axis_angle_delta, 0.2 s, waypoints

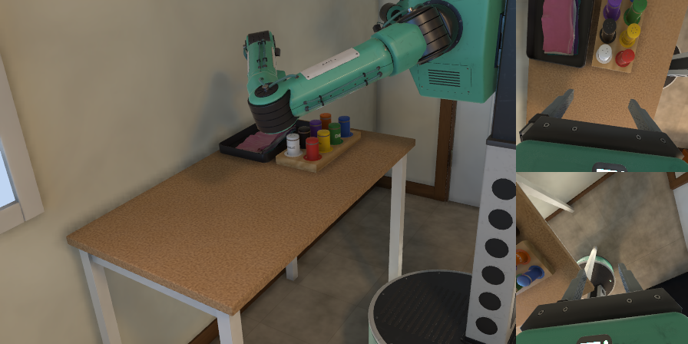R 428 -389 203, 1 0 -100, -34 -94 0, 61. L 543 230 233, 1 -20 -98, -100 -1 -1, 105. Base. Camera -401 1534 779, 56 -71 -43, -81 -59 -8

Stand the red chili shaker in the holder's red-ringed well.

right position: 0.1 -0.1 0.0
left position: 1.3 2.5 0.7; rotation: -1.00 0.05 0.00 2.8; gripper: 11.0
base: 0.0 -0.1 0.0
